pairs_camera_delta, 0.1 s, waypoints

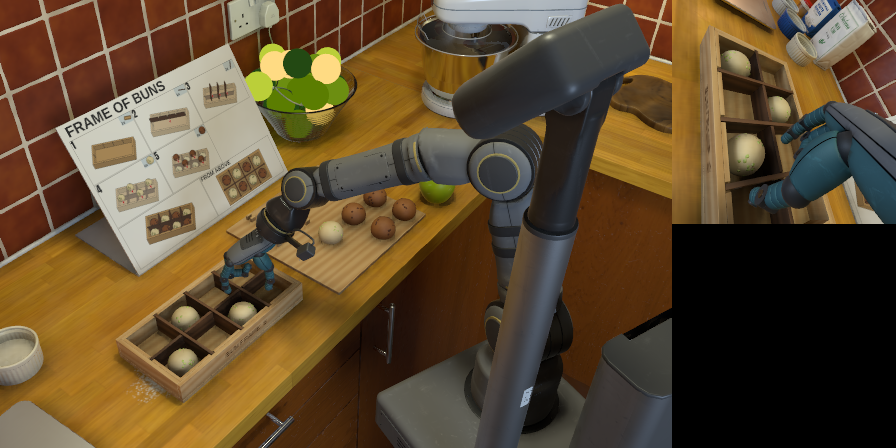R -148 105 1216, 0 77 64, -99 7 -9, 37, tips 13 5 104, 13 73 106, 5 37 62. Base. Camera 927, 0 -77 -63

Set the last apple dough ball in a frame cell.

position x=+53 y=-51 z=+48 rotation rx=-0.5 ry=-0.6 rz=-0.3 grip=+1 thumb thumb_x=+0 thumb_y=+0 thumb_z=+0 index index_x=+0 index_y=+0 index_z=+0 middle middle_x=+0 middle_y=+0 middle_z=+0 | base forward=+1 left=+0 turn_left=+0.0
